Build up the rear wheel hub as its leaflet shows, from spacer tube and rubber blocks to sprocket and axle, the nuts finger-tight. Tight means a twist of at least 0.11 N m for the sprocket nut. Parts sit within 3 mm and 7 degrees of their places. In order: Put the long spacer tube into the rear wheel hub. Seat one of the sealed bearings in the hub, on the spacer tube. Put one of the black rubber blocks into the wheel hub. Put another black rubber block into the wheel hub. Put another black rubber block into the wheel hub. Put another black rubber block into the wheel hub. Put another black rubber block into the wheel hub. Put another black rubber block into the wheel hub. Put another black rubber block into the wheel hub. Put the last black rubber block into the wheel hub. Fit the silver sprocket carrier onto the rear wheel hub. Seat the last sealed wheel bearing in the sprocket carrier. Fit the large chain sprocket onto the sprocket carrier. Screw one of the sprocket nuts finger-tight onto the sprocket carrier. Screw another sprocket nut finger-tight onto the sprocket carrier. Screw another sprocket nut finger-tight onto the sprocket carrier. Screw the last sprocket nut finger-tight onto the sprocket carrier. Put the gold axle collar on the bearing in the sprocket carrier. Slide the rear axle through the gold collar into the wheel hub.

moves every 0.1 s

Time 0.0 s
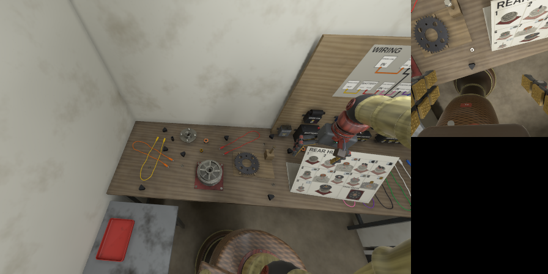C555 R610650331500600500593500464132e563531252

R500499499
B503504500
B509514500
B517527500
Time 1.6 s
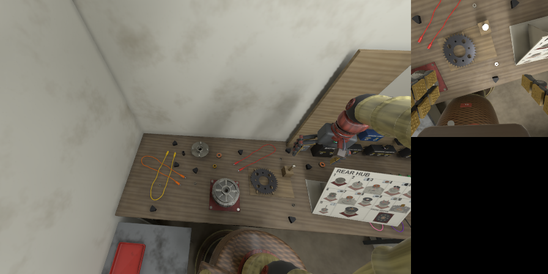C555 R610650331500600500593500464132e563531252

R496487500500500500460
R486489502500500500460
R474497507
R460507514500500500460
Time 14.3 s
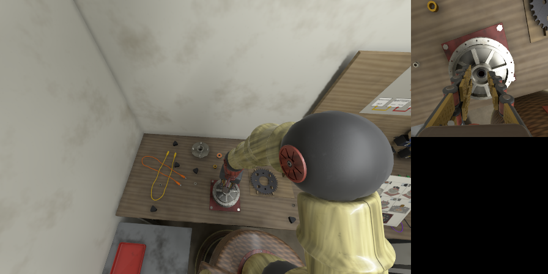C555 R529707324500600500593500464028e540545277

R497493543
R495500554
R495507558
R495510559
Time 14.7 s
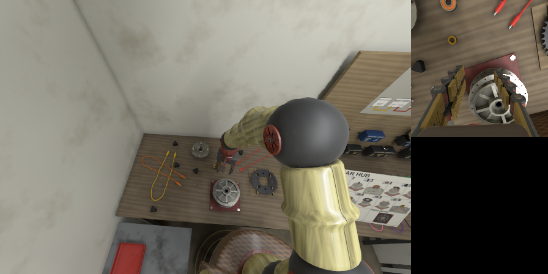C556 R527708347500600499593499464051e539551288

R495513558
R495515557
R496519554
R496523551
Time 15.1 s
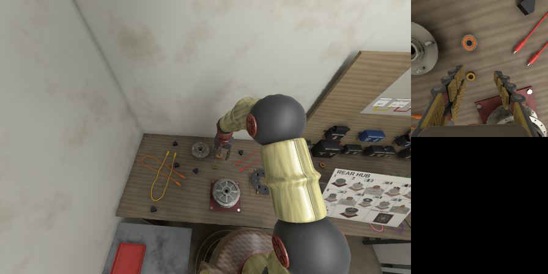C556 R525716371500600498593499464051e537564305

R497526539
R498526526
R499520513
R500514504
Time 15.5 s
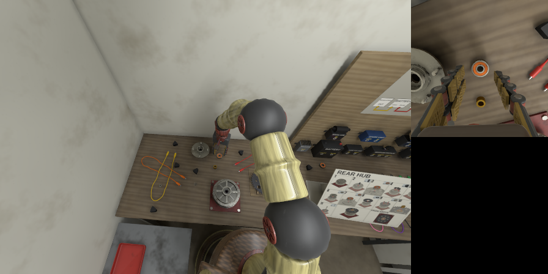C556 R524727382500600498593499464051e536577315

R501506499
R501501498
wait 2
R500498499
hold
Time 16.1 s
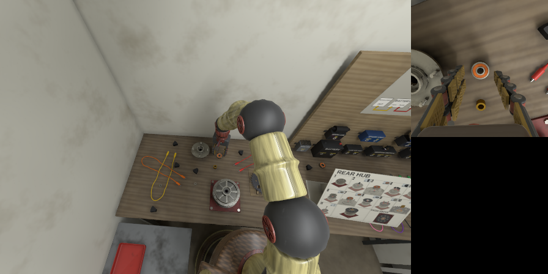C556 R524728382500600499593500464051e536578316

R500499499
R501506499
R502513499
R503515499
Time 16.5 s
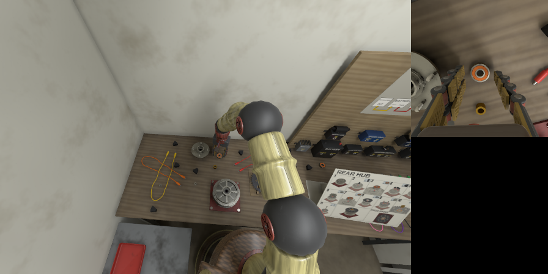C556 R524732382500600499593499464051e536580317

R502512499
R501506499
hold
hold
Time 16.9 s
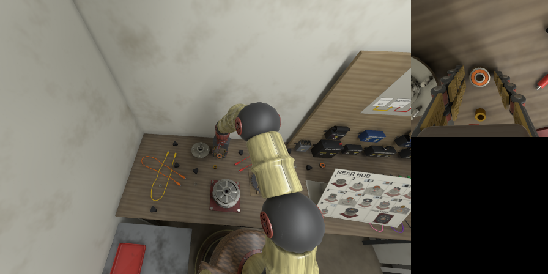C556 R525735382500600500593500464051e536583319

R500498498501500500460
R500499498501500500460
R500499499500500500460
R501499499
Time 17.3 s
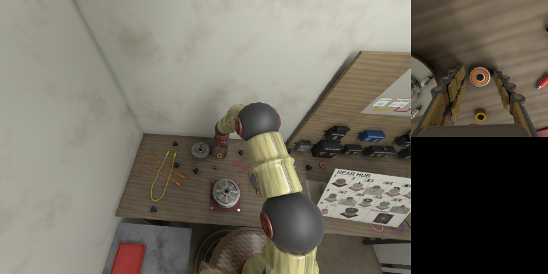C556 R524735382500600500593500464048e535583319

hold
R501498499500500501460
R500498499500500501463
hold
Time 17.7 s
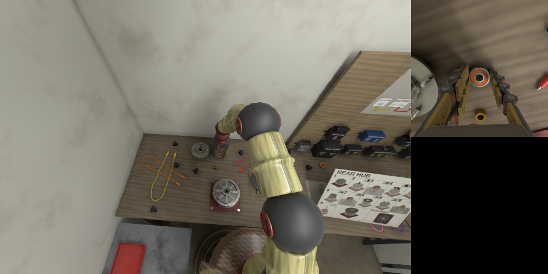C556 R525736382500600500593500464035e536583319

hold
hold
hold
hold
R501490498
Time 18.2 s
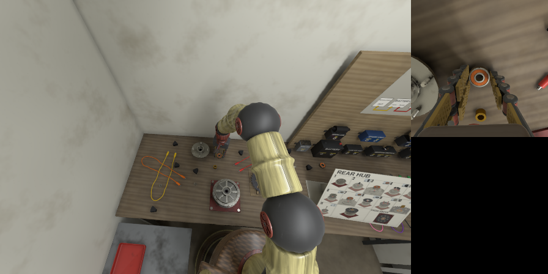C556 R525736382500600500593500464035e536583319

R501481496
R502469488
R502462477
R503459463
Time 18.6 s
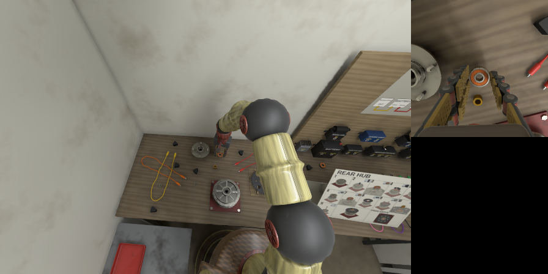C556 R525724377499600500593501464035e537573311

R504462451
R505467445
R505472442499500499500
R505476440
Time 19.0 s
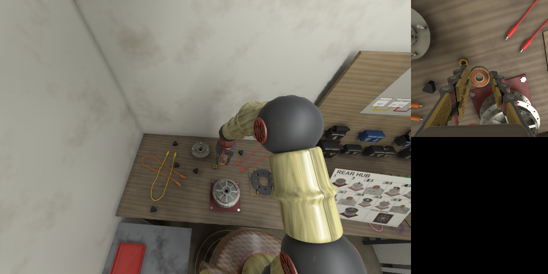C556 R526711355500600501593501464035e538556295

R505478440
R505483439
R505489440
R505499449
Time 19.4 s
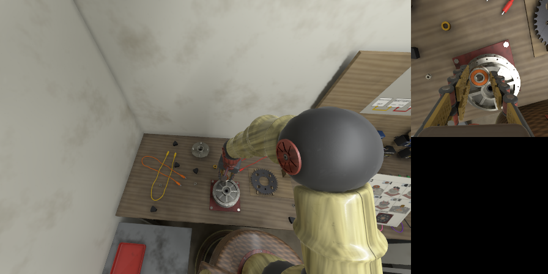C555 R528704330500600501593500464035e540545277

R504508462
R502513478
R501512491
R501506497
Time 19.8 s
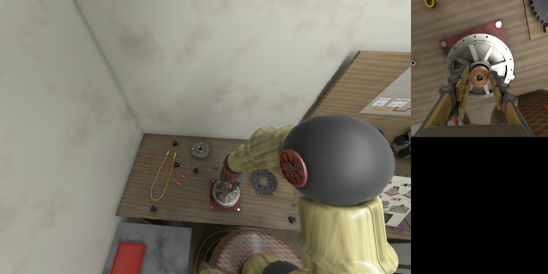C555 R529709320500600500593500464035e540546276

R501501498
hold
hold
hold
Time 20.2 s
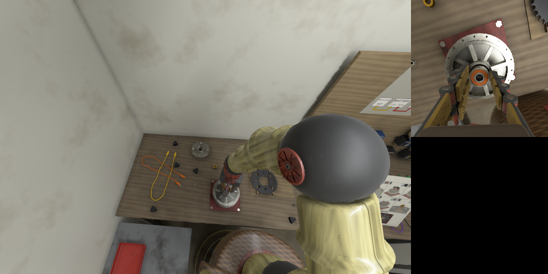C555 R529710320500600500593500464035e540546276

hold
R501501499
R501504499
R501505499
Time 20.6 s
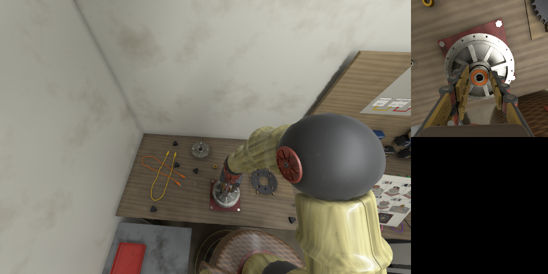C555 R529711320500600500593500464035e540547277

R501504499
hold
hold
hold
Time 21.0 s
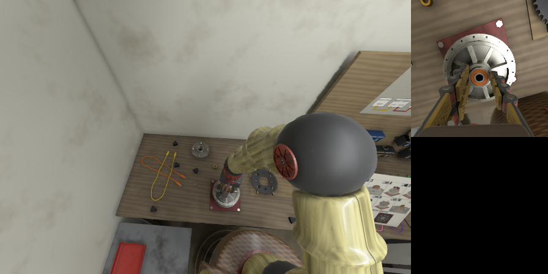C556 R529712320500600500593500464035e539548278

hold
R500499499500500500510
hold
hold
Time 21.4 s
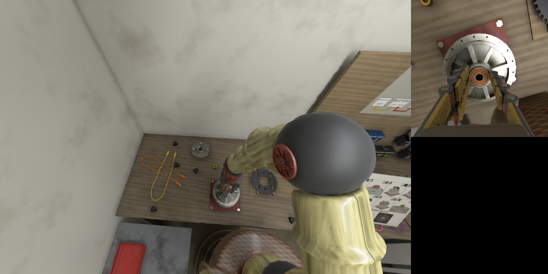C555 R529712320500600500593500464039e539548278

hold
hold
hold
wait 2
R502492500500500500491
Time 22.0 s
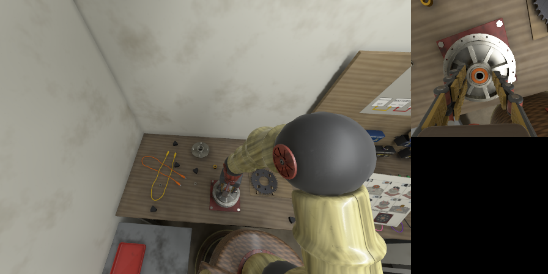C555 R529712320500600500593500464045e539548278

R505485501
R515483508501500500500
R527487515
R540492525501501500500
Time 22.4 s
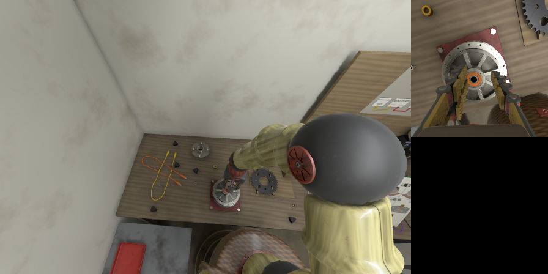C555 R536707324500600501593500465037e544545276

R549497531502501499500
R553501533502501498500
R554503533503501498500
R554504533503501498500
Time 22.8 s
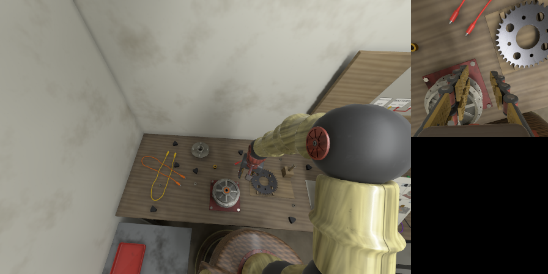C556 R557707337500600503593501463036e554548282

R554505533503501498500
R555506533
R555507533502500498500
R554508534503501498500
